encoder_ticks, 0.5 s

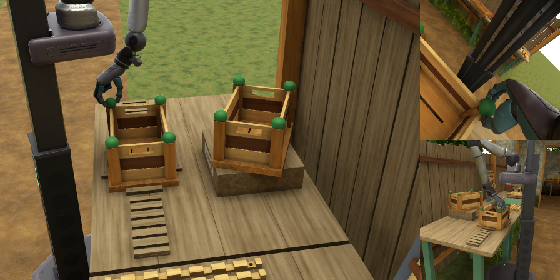R joints -31 71 -6 129 -122 -26 -35, 144 71 184, 0 0 -100, -100 0 0, 33, tips 14 23 124, 23 72 125, 6 71 125, -10 43 56, -22 42 51. Torso joints 992. Base. Camera -212 -1546 977, 36 78 -51, 91 -42 1
1695,2858,1980,3513,664,1754,1653,33,14,23,124,23,72,125,6,71,125,-10,43,56,-22,42,51,992,0,0,2048

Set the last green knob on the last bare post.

1695,2857,1979,3514,663,1754,1653,40,14,19,124,24,76,125,6,75,125,-10,44,56,-21,42,51,992,0,0,2048
